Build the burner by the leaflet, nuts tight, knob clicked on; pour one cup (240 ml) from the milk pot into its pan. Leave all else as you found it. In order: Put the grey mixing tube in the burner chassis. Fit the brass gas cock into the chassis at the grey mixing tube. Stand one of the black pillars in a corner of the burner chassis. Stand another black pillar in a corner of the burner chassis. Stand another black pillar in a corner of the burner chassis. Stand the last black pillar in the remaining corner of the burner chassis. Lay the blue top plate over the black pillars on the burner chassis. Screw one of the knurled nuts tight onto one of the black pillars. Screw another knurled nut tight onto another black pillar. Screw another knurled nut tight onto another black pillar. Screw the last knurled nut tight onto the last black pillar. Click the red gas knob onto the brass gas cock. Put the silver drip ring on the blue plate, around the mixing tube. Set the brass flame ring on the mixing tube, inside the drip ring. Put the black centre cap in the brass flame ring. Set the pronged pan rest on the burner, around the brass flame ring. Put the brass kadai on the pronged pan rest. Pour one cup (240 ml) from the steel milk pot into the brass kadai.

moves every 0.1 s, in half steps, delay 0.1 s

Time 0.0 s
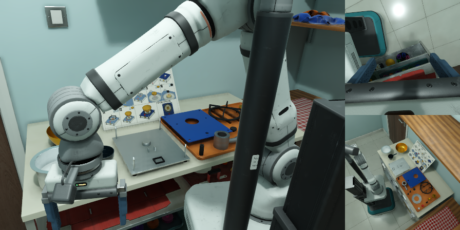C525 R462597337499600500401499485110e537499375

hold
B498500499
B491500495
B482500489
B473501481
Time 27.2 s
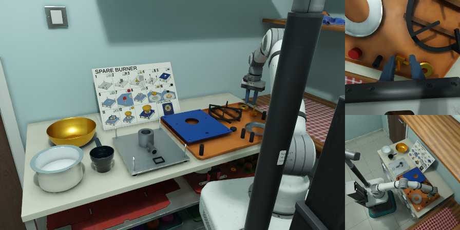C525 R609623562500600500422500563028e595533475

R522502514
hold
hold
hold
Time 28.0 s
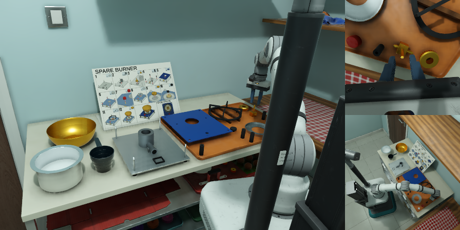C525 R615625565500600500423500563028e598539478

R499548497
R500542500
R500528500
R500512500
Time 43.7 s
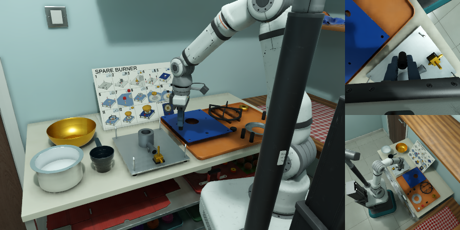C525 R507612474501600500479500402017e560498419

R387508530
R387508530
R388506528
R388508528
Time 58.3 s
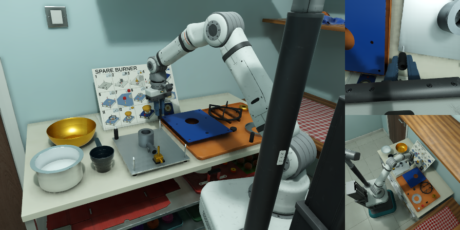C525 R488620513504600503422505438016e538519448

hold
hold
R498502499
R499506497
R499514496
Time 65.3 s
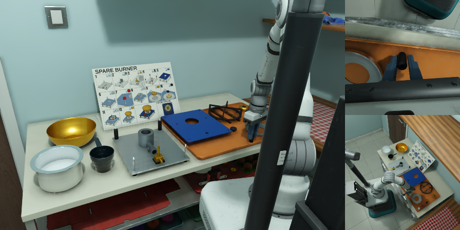C525 R592638495500600500422500438021e586504441

R500500500500500500495
hold
R500500500500500500495
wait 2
R500484500
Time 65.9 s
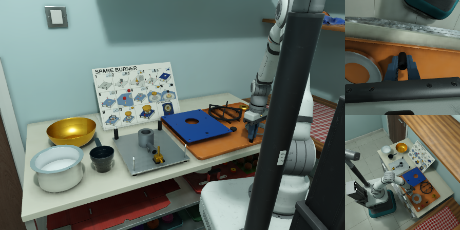C525 R592638495500600500422500438016e586504441

R500466500
R500434500
R498410499
R487394495
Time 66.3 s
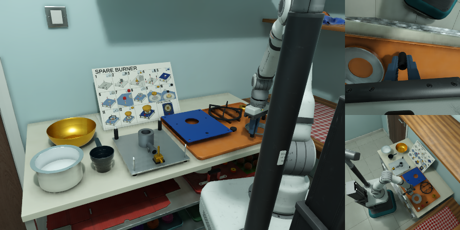C525 R592629495500600500422500438016e586501436

R469398487
R438432472
R410470460
R394496452
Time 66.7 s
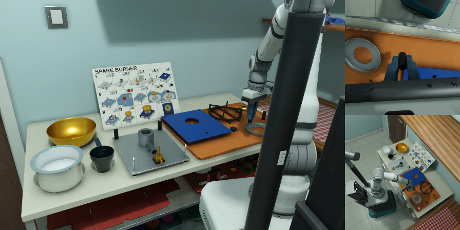C525 R584612491500600500422500438016e583496420

R390502452
R390506450
R390506450
R390506450
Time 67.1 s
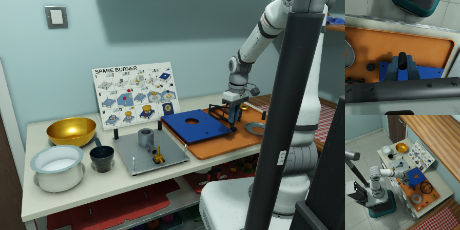C525 R562612482500600500422501438016e578494412

R388506450
R388506452
R390506452500500500500
R390506452
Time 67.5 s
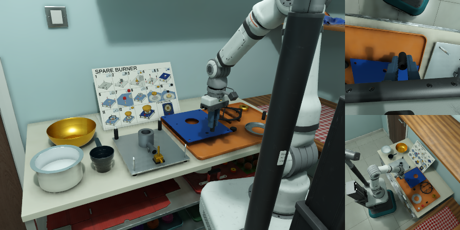C525 R539613472500600500422500438016e574494410

R390506452
R388506452
R388506452
R388506452
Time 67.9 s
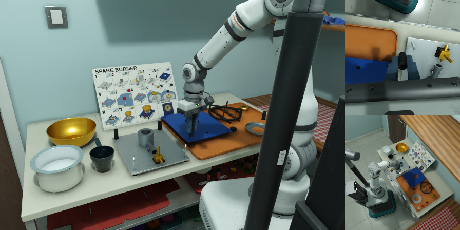C525 R517614462501600500422501438016e568495411

R390506452
R390506452
R388506452
R388506452
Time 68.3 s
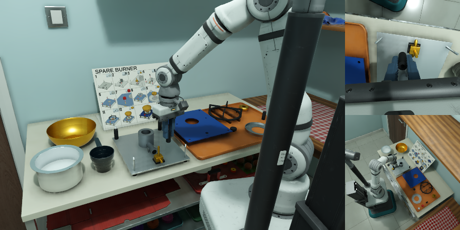C525 R495615452501600500422501438016e557497412

R389506454
R396506457
R406506460
R427506468
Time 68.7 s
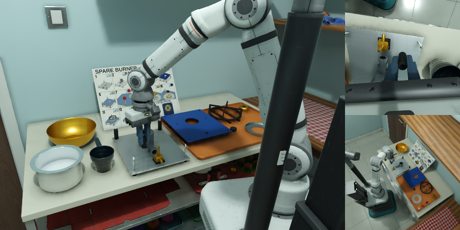C525 R474616442501600500422500438016e544502413

R449504477
R474502489
R491500497
hold
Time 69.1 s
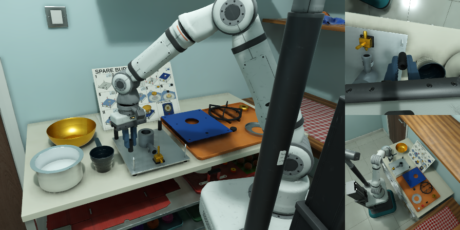C525 R465616438500600500422500438016e537505412

hold
R514504484499500504500
R525508471496500505500
R521512476495500507500
R506514496496500505500
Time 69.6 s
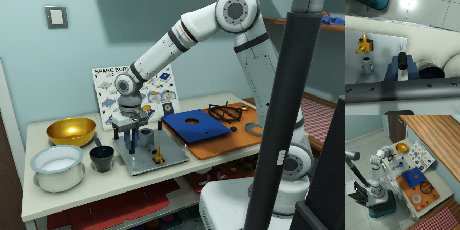C525 R467617436498600499422498438016e539504411

R498518506
R498516506
hold
R497504501500500500500
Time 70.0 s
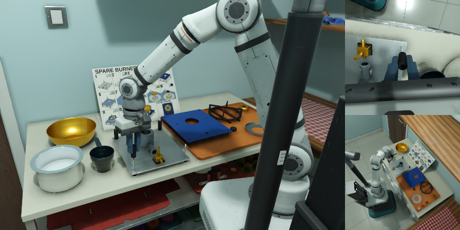C525 R468620435496600497422495438016e538504412

hold
hold
R501502503
R504506501
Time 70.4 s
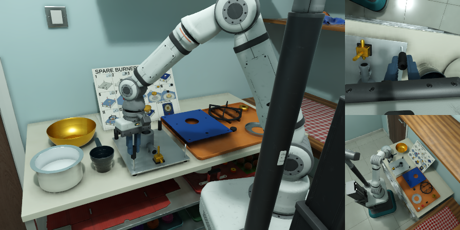C525 R468621435496600496422495438016e538504412

R504512501
R502520501
R500528500504500495500
R498536499505500491500
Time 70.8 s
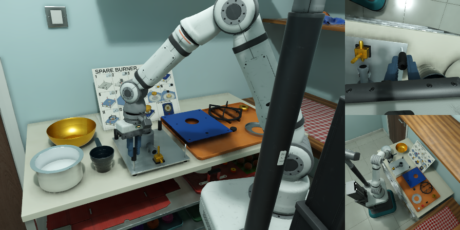C525 R468624435496600497422494438016e537505412

R498542499505500493500
R498546499503500497500
R500538500
R500530500
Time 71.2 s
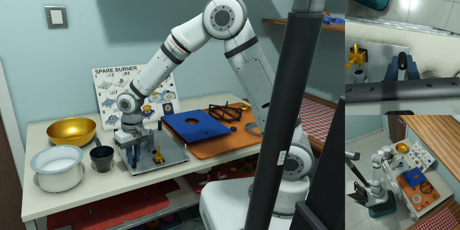C525 R468632435500600500422500438016e531508413

hold
R500506500
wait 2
R500502500500500500516
hold
